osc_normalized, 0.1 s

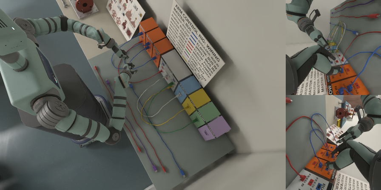R 497 -85 993, 76 0 -65, 0 100 1, 16, tips 13 19 104, 13 59 105, 5 36 62. L 495 27 991, 66 -8 -75, 3 100 -8, 16, tips 13 -20 104, 13 -60 105, 5 -36 62. Base. Camera 280 -577 2058, 16 28 -95, 88 -48 1

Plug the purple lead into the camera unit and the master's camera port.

[0.000, 0.003, 0.000, 0.000, 0.000, 0.000, 0.61, 0.000, 0.000, 0.000, 0.000, 0.000, 0.000, 0.000, 0.000, 0.000, 0.000, 0.003, 0.000, 0.000, 0.000, 0.000, 0.60, 0.000, 0.000, 0.000, 0.000, 0.000, 0.000, 0.000, 0.000, 0.000, -0.053, -0.182, 0.001]
